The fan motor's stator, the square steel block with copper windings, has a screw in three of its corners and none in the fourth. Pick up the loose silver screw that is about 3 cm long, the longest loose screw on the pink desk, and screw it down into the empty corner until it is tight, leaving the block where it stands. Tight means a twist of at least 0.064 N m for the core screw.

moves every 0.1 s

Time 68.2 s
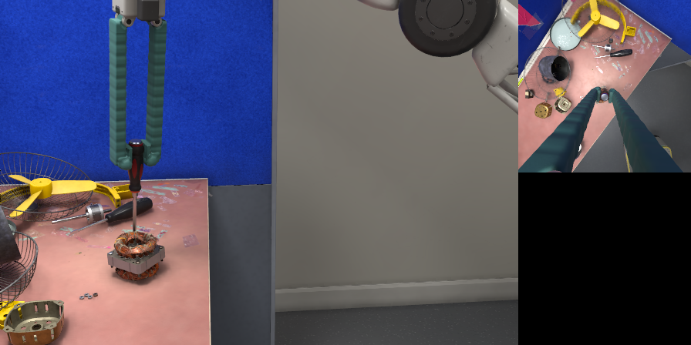C522 R440600518490599504586507550026e567523468

R500501500496541501500
R500501500496541501500
R500501500496541502500
R501501501496541502500
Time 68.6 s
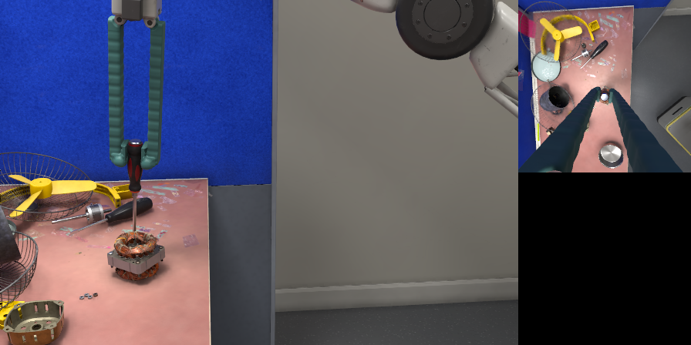C522 R440600518490599505599510491026e567524467

R500501501496541502500
R500501501496541501500
R500501500496541501500
R500501500496541501500
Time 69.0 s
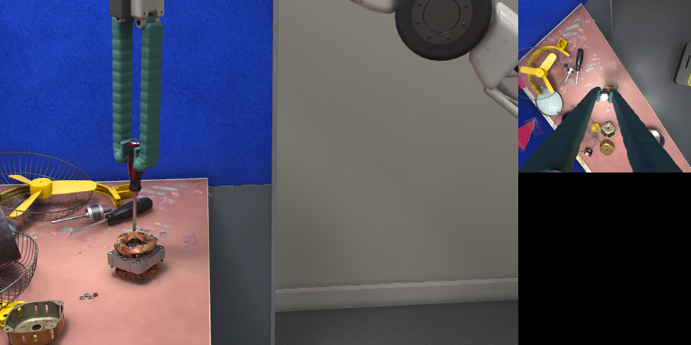C522 R440600518490599504576510435026e566525468

R500501500496541502500
R500501500496541502500
R500501500496541501500
R500501500496541501500
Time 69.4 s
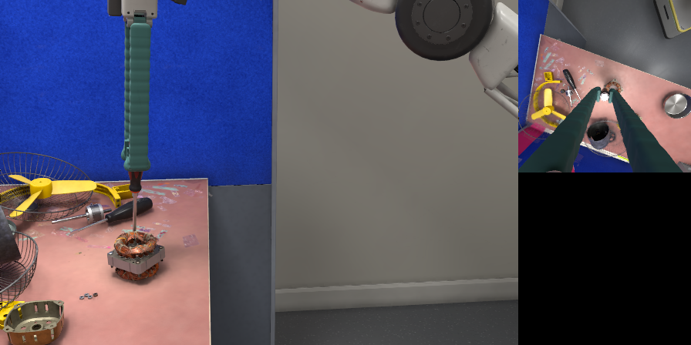C522 R440600518491599504524506403026e566525468

R500501500496541502500
R500501501496541502500
R500501501496541501500
R500501500496541501500
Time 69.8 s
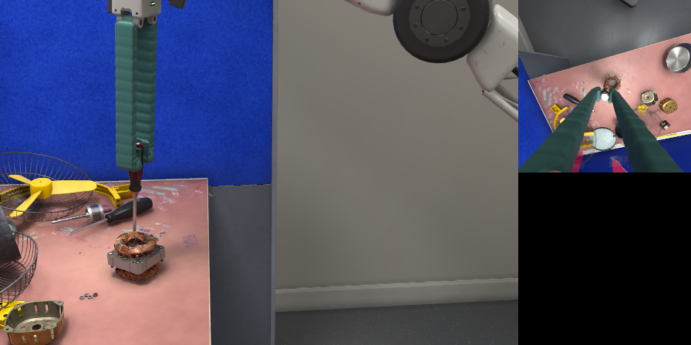C522 R440600518491600504464500407026e566526468

R500501500496541502500
R500501500496540502500
R500501500496540502500
R500501500496541501500
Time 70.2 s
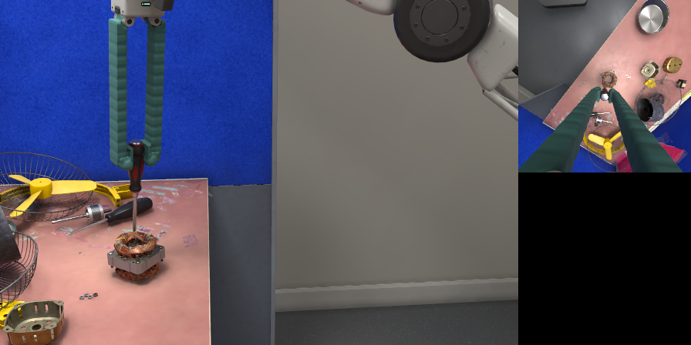C522 R440600518490599503418494444026e566525468

R500501500496541501500
R500501500496541501500
R500501500496541502500
R500501500496541502500
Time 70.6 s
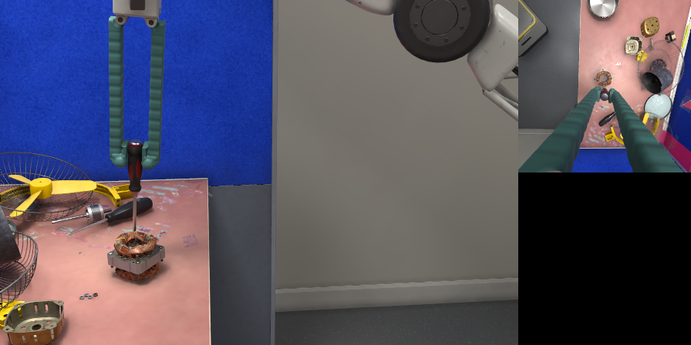C522 R440600518490599503400490502026e566525468

R500501501496541501500
R500501500496541501500
R500501500496541502500
R500501500496541502500
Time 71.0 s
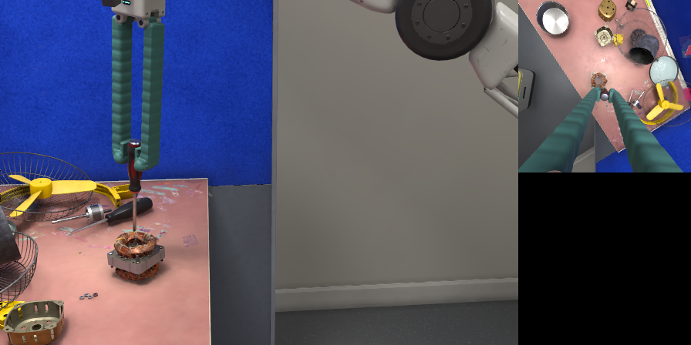C522 R440600518490599503420490559026e567524468

R500501500496541501500
R500501500496541501500
R500501500496541502500
R500501500496541502500
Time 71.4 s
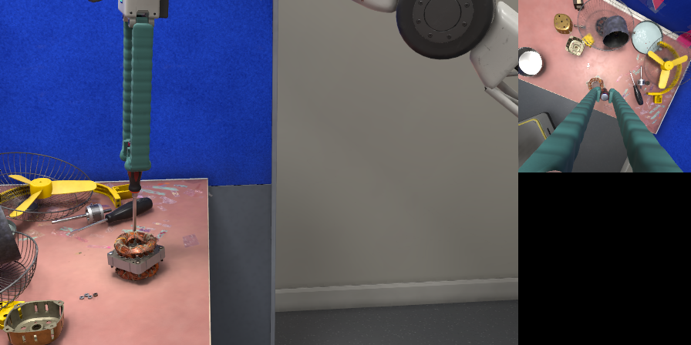C522 R440600518490599504469493595026e567524468

R500501500496540501500
R500501500497531501500
R500501500499516501500
hold
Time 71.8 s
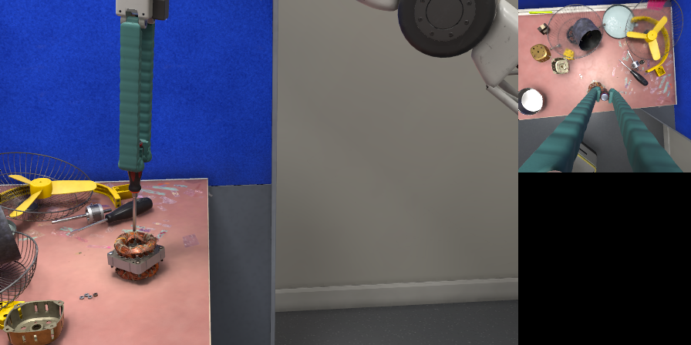C522 R440600518489599504512497599026e568523468

hold
hold
R501498501
R501496500500497500500
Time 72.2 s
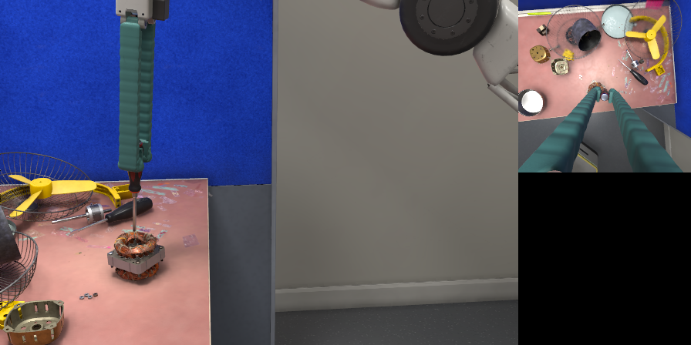C522 R440600518489599504512497599026e568523468

R501495500501483499500
R500497500503467498500
R500499500504460498500
R500499500504459498500
